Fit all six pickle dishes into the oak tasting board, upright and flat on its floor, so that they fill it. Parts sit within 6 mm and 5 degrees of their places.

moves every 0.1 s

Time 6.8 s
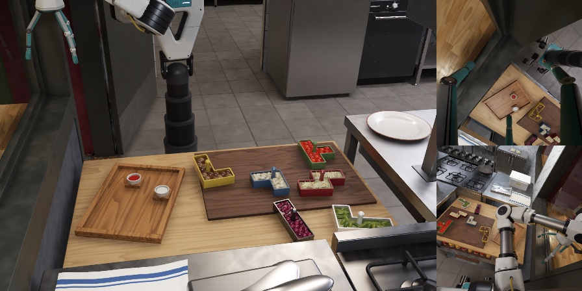C531 R372617604500600500595500531175t500404700i583548700m417548700e455585602

R501499502
B501503499
B504511497
B507522494
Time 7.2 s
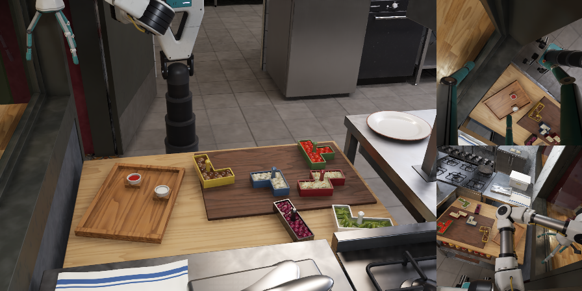C531 R373618604501600500595499530175t500404700i583548700m417548700e457585602

B511533490
B515543487
B518551485
B520557483
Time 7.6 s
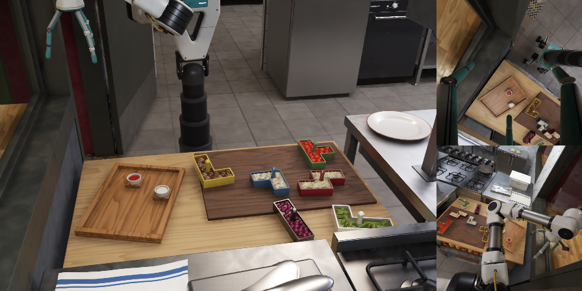C531 R390617607500600500596500526175t500404700i583548700m417548700e473585603

B522561482
B524564481
B524565481
B523563481
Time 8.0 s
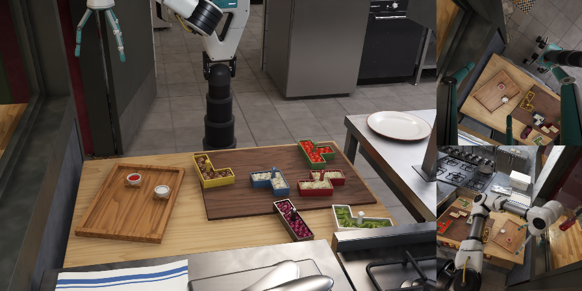C531 R413617609500600500598500521175t500404700i583548700m417548700e494585600

B522560482
B520555483
B517549485
B514541488
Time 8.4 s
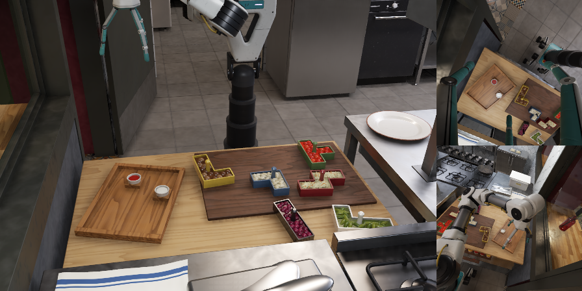C531 R432617611500600500599500516175t500404700i583548700m417548700e511585597

B511531491
B507520494
B503509497
hold
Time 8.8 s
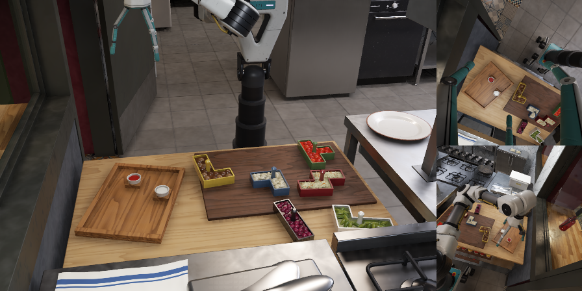C531 R439617611500600500599500515175t500404700i583548700m417548700e519585596

hold
hold
hold
hold
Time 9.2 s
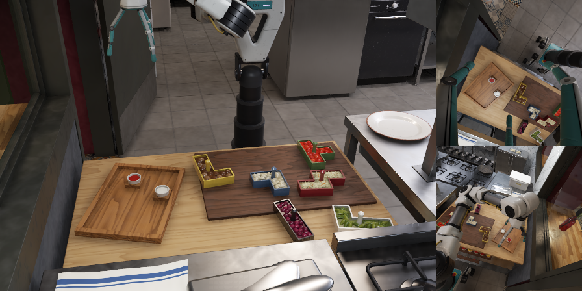C531 R437618611500600500599500515175t500404700i583548700m417548700e518585596

hold
hold
hold
hold
hold
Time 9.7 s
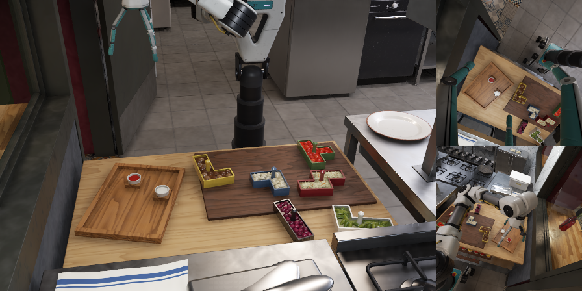C531 R438617611500600500599500515175t500404700i583548700m417548700e520585596

R501501501
R501507501e498508498
R501514501e498516497
R501522501e498524496
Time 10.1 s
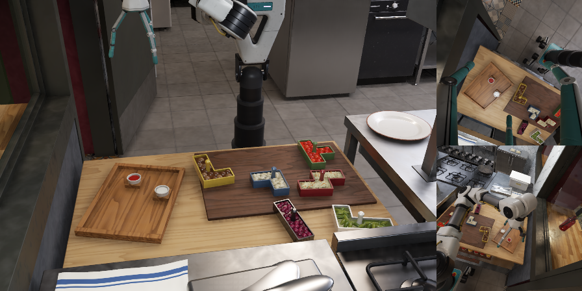C531 R438620611500600500599500515175t500404700i583548700m417548700e520587596

R501529501e498529495
R501532501e498532494
R501533501e498533493
R501531501e498533493
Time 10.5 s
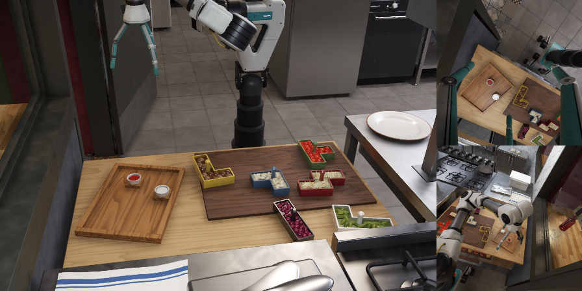C531 R438630611500600500599500515175t500404700i583548700m417548700e520596595

R501529501e497532492
R501530501e497533492
R501529501501500500500e497532492
R501526501e497529492
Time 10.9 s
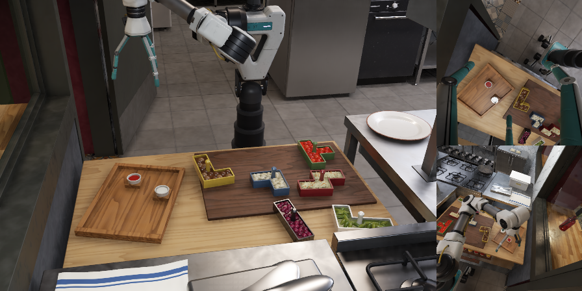C531 R438640611500600501599500515175t500404700i583548700m417548700e519606593

R501523501e497527492
R501522501e497525492
R501523501e497525492
R501521501e497524491
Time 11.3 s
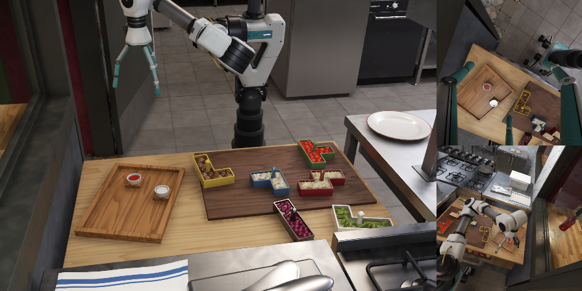C531 R438647611500600501599500515175t500404700i583548700m417548700e519614590

R501523501e496526490
R501524502e496528489
R501526502e496528489
R501525502e496527489
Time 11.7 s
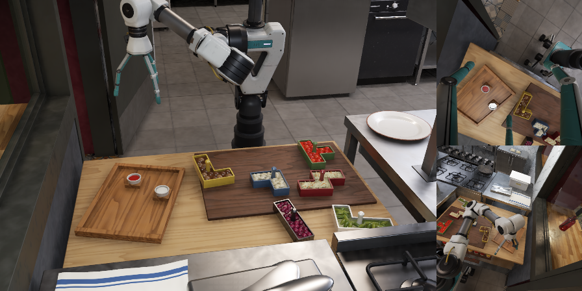C531 R438655611500600501599500515175t500404700i583548700m417548700e518621588

R501523502e495525489
R501520502e494523488
R501515502499500500500e494518489
R501508503
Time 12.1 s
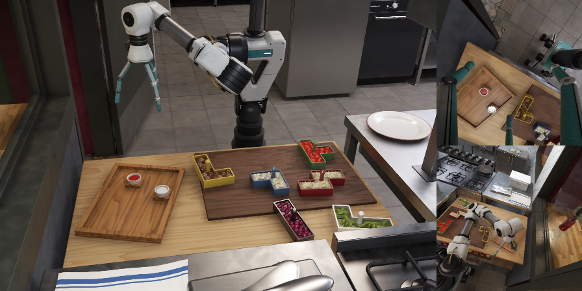C531 R438662611500600501599500515175t500404700i583548700m417548700e517628584

hold
hold
hold
hold
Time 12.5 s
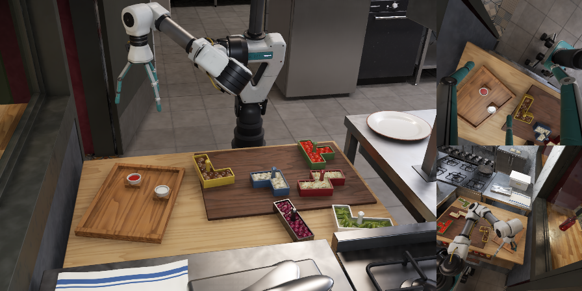C531 R438662611500600500599500515175t500404700i583548700m417548700e516628584

R500495504503501502500t500502500i498499500m502499500e504498501
R498488510508502505500t500508500i493496500m507496500e507498502
R497475518516504509500t500512500i490494500m510494500
R497462526525507514500t500511500i490495500m510495500
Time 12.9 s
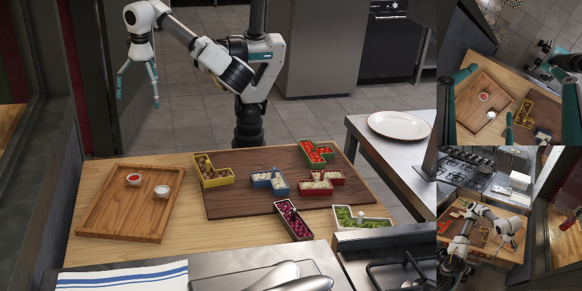C531 R437659614497600507599503513161t500413700i575543700m425543700e518627584

R500447533533511519500t500511500i491495500m509495500
R506434537538515523500t500511500i491495500m509495500
R517425536541518525500t500511500i491494500m509494500
R527420533541521526500t500511500i491494500m509494500
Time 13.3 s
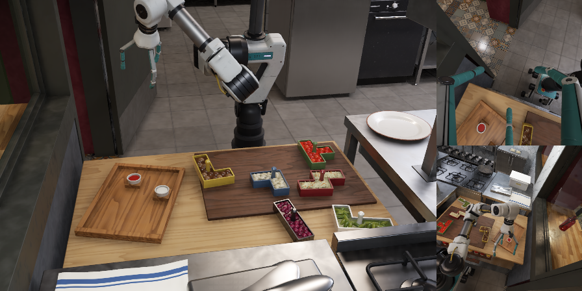C531 R437638628478585549597524503129t500430700i562535700m438535700e522634584

R540419526540524527500t500511500i490494500m510494500
R551421519539527527500t500511500i490495500m510495500
R564427510537530527500t500511500i490495500m510495500
R575435501535532527500t500511500i490494500m510494500
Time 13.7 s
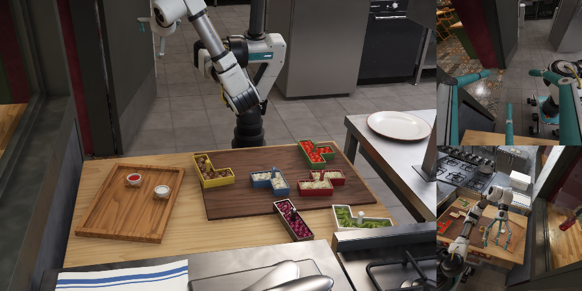C531 R453611636477550583585552492099t500445700i549528700m451528700e524646585

R584448491531535527500t500511500i490494500m510494500
R590461483527537528500t500512500i490494500m510494500
R589479476522538527500t500512500i490494500m510494500
R584493472517537526500t500512500i490494500m510494500e464542499
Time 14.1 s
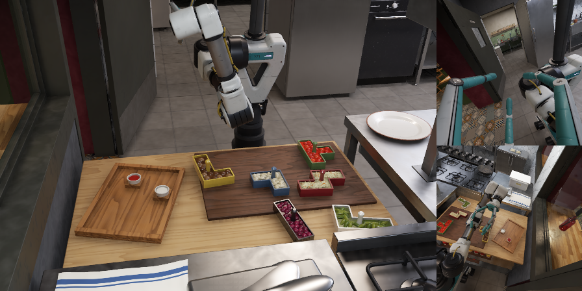C531 R481598632501521598561577483068t500461700i536520700m464520700e520659585

R575504472511534524500t500512500i489494500m511494500e432546497
R563513474506529523500t500506500i495497500m505497500e402543498
R554519476503526522500t500504500i495497500m505497500e391534502
R548524477502524521500t500505499i494497499m506497499e402522507
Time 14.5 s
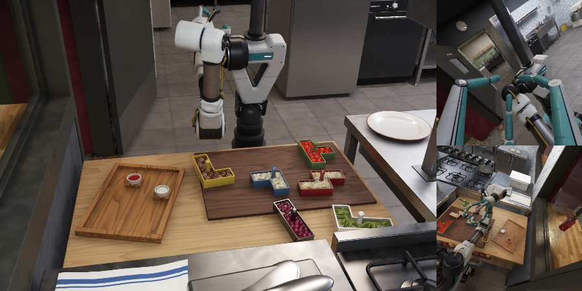C531 R502600623526517595533591475048t500470700i527515700m473515700e497672584

R554532476500525526500t500501500i498499500m502499500e410508510
R564542473498528532500i499500500m501500500e408493513
R573552473496529539500e406474514
R576560474495529543500e418458512
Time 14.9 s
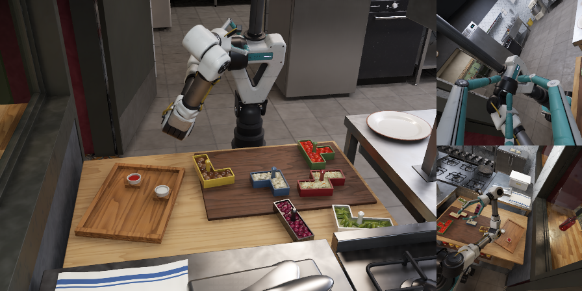C531 R524614615543530585493595470045t500471700i525515700m475515700e470672587

R578565478493527545500e449456506
R579568483492526545500e475453499
R581569489490525545500e500455492
R581570495489525544500e519458487
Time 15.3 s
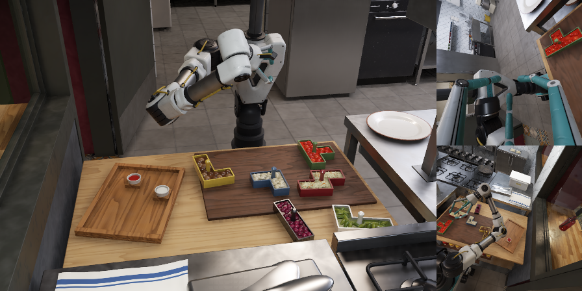C531 R548636608542557571442577472045t500471700i525515700m475515700e459657587

R580571501486525543500e535462484
R579573505484525541500e549464484
R577575508480526539500
R575577510476526537500
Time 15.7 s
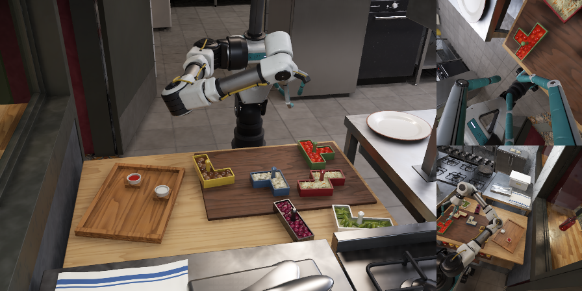C531 R571661607526582551410539483045t500471700i525515700m475515700e473646582

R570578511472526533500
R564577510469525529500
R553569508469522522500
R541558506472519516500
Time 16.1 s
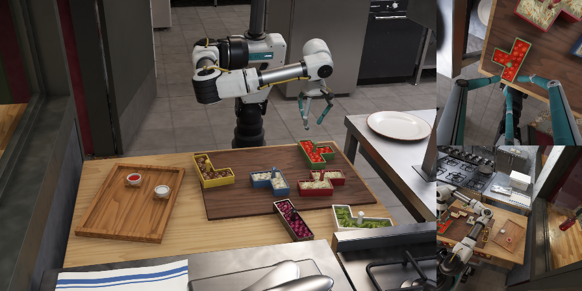C531 R589686607506598519400506501045t500471700i525515700m475515700e497635580

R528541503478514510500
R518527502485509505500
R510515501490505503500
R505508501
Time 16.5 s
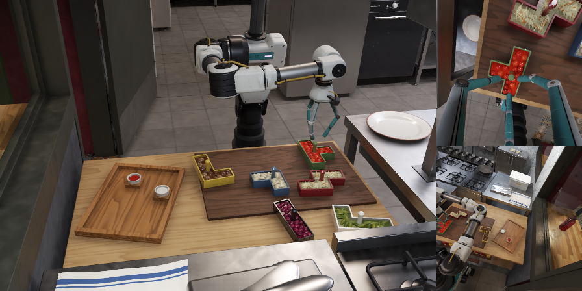C531 R595695606500600502401500511045t500471700i525515700m475515700e509631582

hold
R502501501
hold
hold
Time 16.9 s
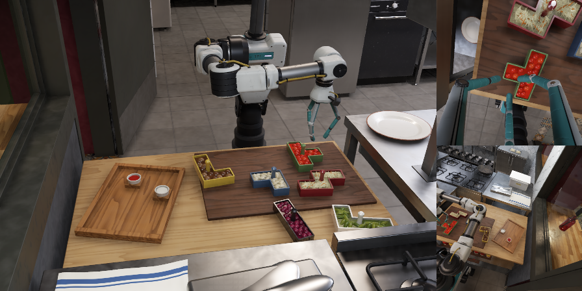C531 R595696606500600501401500511045t500471700i525515700m475515700e510631582

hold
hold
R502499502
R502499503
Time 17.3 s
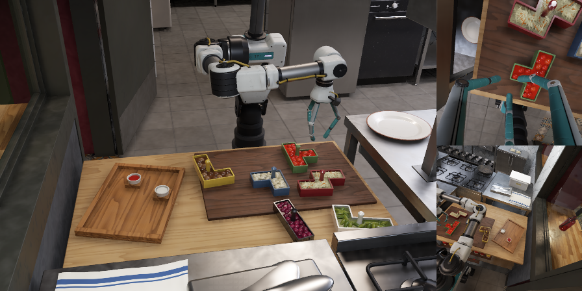C531 R595696606500600501401500511045t500471700i525515700m475515700e510631582

hold
hold
R501499501
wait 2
R496499499t500505500i497498500m503498500
R489500497t500506500i496497500m504497500
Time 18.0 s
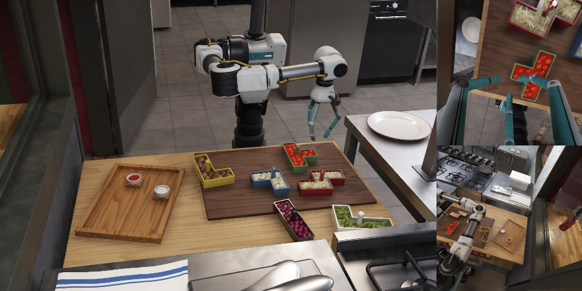C531 R595696607500600501401500511043t500472700i524514700m476514700e511631582

R478500492499500500500t500506500i496497500m504497500
R467502488t500504499i495497499m505497499
R458503483t500513496i484491495m516491495
R455507482t500501500i499500500m501500500
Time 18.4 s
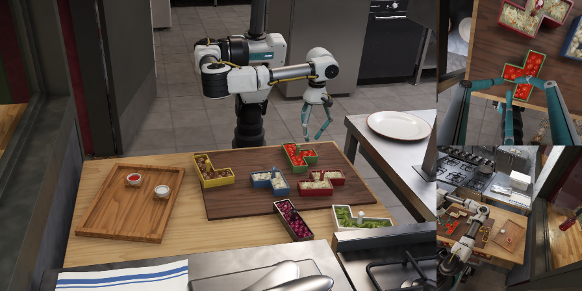C531 R587696603500600500401500511021t500482698i515508698m485508698e501631581

R464518486500500500500t500496502
R477529491t500493502
R490531497
R497526500
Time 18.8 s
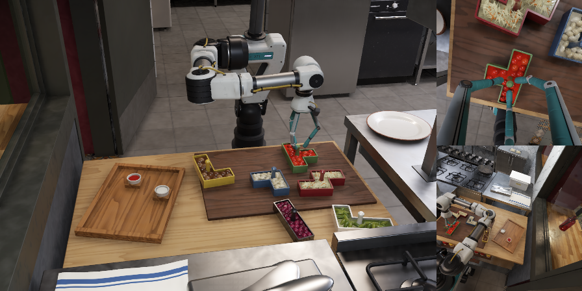C531 R577703599500600500401500511030t500478700i518511699m482511699e491636580

R500516501
hold
hold
hold
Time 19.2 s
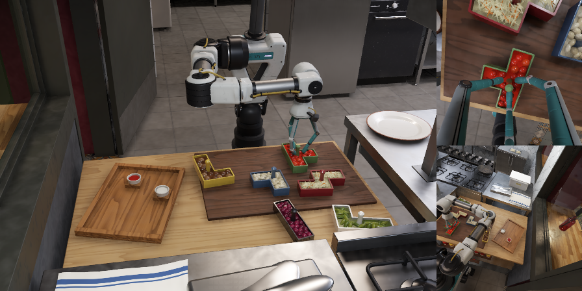C531 R577708599500600500401500511030t500478700i518511699m482511699e491638580

hold
Rt500503500i498499500m502499500
Rt500505500i496498500m504498500
Rt500505500i496498500m504498500
Rt500505500i496497500m504497500
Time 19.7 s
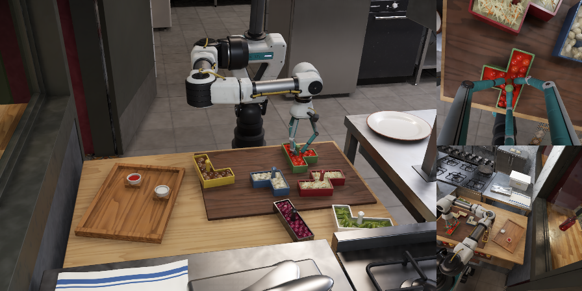C531 R577708599500600500401500511022t500483700i515509699m485509699e491638580

Rt500505500i496497500m504497500
Rt500505500i496498500m504498500
Rt500505500i496498500m504498500
Rt500501500i496498500m504498500
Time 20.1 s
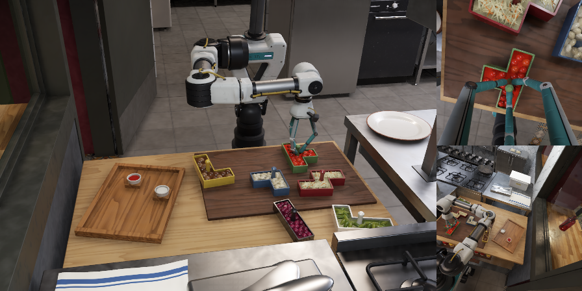C531 R577708599500600500401500511012t500488700i511507700m490506700e491638580

Rt500502499i499499500m500499500
Rt500510497i490494496m510494496
R501498501t500518493i480488491m520489491
R500495501t500523490i473484486m527485486
R500490501
R501482501i473483486m526484487
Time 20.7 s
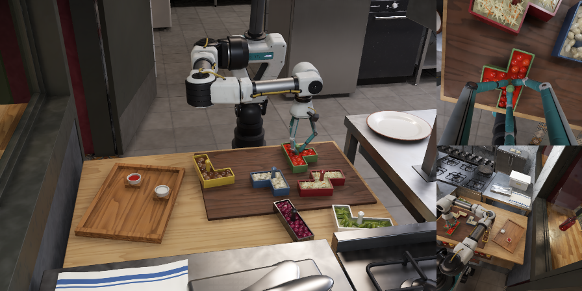C531 R577707599500600500401500511008t500491698i510507699m491506699e491638580

R501476501t500520492
R501475501
R501479501
R501486501
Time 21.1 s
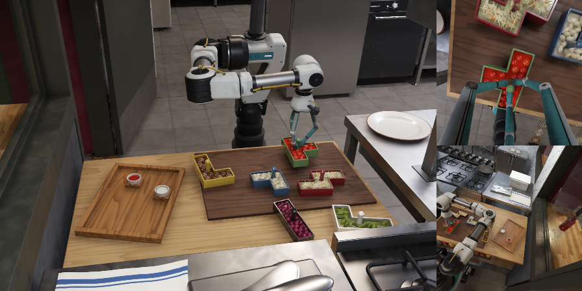C531 R577700599500600500401500511008t500491698i510507699m491506699e491635580

hold
hold
hold
hold
R500490501
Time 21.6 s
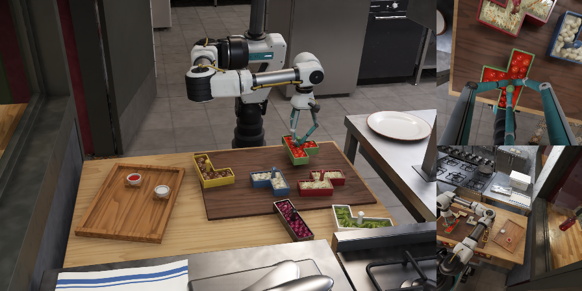C531 R577699599500600500401500511008t500491698i510507699m491506699e491634580

R498481501
R488467497499502500500
R475459492499506500500
R456464485500517500500e452482507
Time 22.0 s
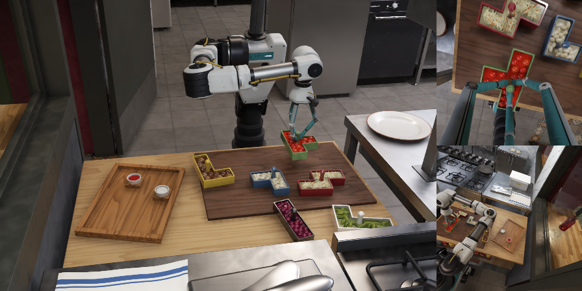C531 R574692598500600499401500513008t500491698i510507699m491506699e488630581

R441476480500528500500
R436488478501539501500
R437494478500545501500t500519492i472483485m527485486
R441497480501547501500
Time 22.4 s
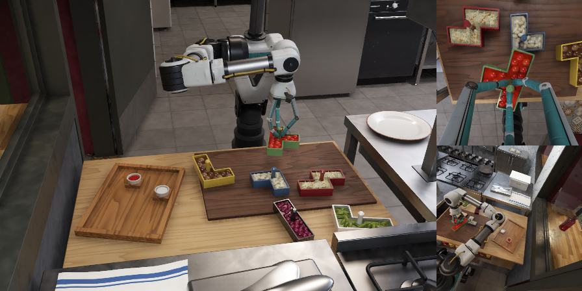C531 R556686591500600500411500546008t500491698i510507699m491506699e469627584

R444498481500548501500
R444498481501549501500
R445498480501549502500
R444498480501549502500e448501527
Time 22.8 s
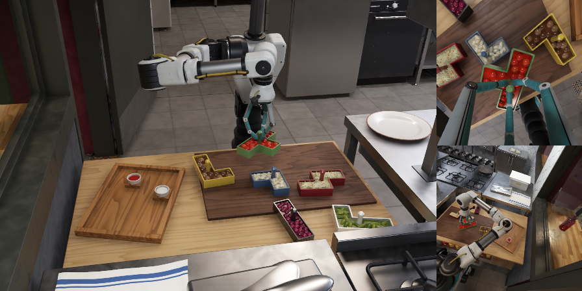C531 R538686585500600501446499584008t500491698i510506699m492506699e451628591

R444498480501549501500e451501529
R444498481500549501500
R444498481500549501500
R445498481500548501500
